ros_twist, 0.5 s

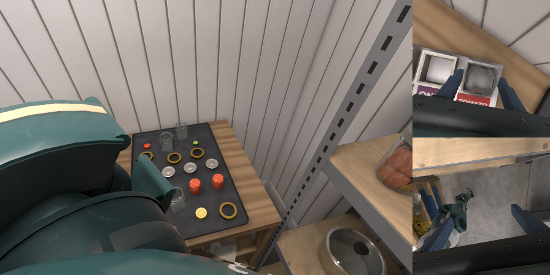R 113 -427 437, 0 0 -100, -34 -94 0, 110. L 64 832 76, 3 45 -89, 100 -7 -1, 67. Base. Head 50 42. Camera 83 64 634, 48 57 -67, 77 -64 0

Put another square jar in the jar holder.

right_twist: {linear: {x: 0.000, y: 0.000, z: 0.000}, angular: {x: 0.00, y: 0.00, z: 0.00}}
right_gripper: {position: 0.110}
left_twist: {linear: {x: 0.113, y: -0.044, z: 0.119}, angular: {x: -0.05, y: 0.01, z: -0.12}}
left_gripper: {position: 0.074}
cmd_vel: {linear: {x: 0.000, y: 0.000}, angular: {z: 0.000}}
head: {pan: 0.00, tilt: 0.00}
